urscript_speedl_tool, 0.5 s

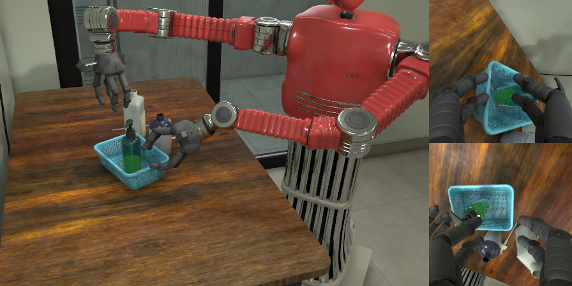R -277 585 1210, 7 99 -9, -65 12 75, 56, tips 19 -36 147, 18 36 147, -18 36 147, -18 -36 147. L -150 678 1071, -85 53 -4, -46 -71 54, 38, tips 18 27 146, 18 -27 147, -18 -27 146, -18 27 147. Camera 784, 2 51 86, 100 -3 0

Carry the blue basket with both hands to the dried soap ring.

speedl(in_tool([0.001, 0.067, 0.142, 0.11, 0.01, 0.00]), a=5) # right
rq_move(218) # right
set_thumb([0.000, 0.026, -0.004]) # right
set_index([0.000, -0.031, -0.005]) # right
set_middle([0.000, -0.030, -0.005]) # right
set_ring([0.000, 0.030, -0.005]) # right
speedl(in_tool([0.000, 0.001, 0.000, 0.00, 0.00, 0.00]), a=5) # left
rq_move(178) # left
set_thumb([0.000, 0.000, 0.000]) # left
set_index([0.000, 0.000, 0.000]) # left
set_middle([0.000, 0.000, 0.000]) # left
set_ring([0.000, 0.000, 0.000]) # left
